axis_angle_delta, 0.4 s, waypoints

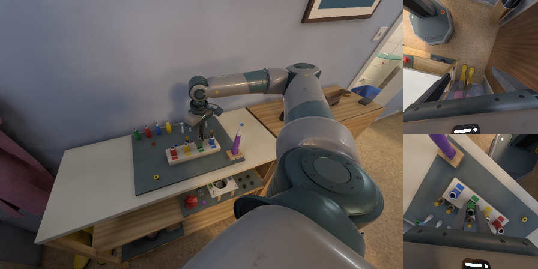R 473 -391 84, 0 0 -100, -10 99 0, 24. L 471 479 257, 0 0 -100, 0 100 0, 128. Base. Head -44 44. Camera 113 -57 598, 51 -50 -70, -70 -72 0

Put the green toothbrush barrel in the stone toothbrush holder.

right position: -0.1 -0.1 -0.9; gripper: 0.0
left position: 0.0 0.0 0.0; rotation: 0.08 -1.00 0.05 0.1
base: 0.0 0.0 0.0
